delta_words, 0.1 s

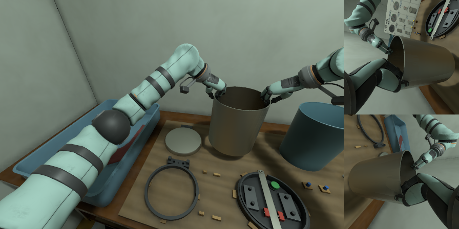R 334 251 422, 13 86 49, -96 0 27, 0, tips 14 35 104, 18 44 105, 5 44 105. L 154 250 474, 14 87 48, -96 1 27, 0, tips 14 -34 104, 19 -43 106, 4 -44 105. Base. Camera 1333, -3 57 82, 100 5 0

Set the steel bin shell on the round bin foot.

R right 6 up 16 near 46t502523488i497484492m500492496 L right 5 up 15 near 45 tipaway 0t502477488i497518491m500508496 B500500500
